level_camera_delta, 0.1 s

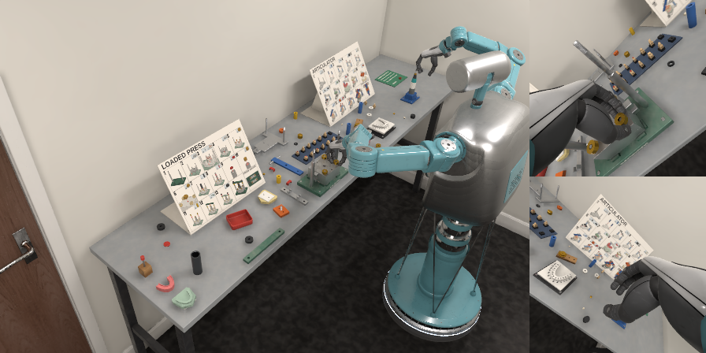R 742 1091 2046, 0 100 0, -75 0 66, 29, tips 15 25 124, 23 69 125, 7 69 125. L 305 1300 1640, 0 100 -1, 73 -1 -69, 21, tips 16 -30 124, 24 -66 126, 7 -67 125. Base. Camera 1388, 0 64 76, 100 0 0

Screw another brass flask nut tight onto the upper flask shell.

R500500500500500500499t500501500i500500500m500500500 L500500501501443500501t500501500i500500500m500500500 B500500500
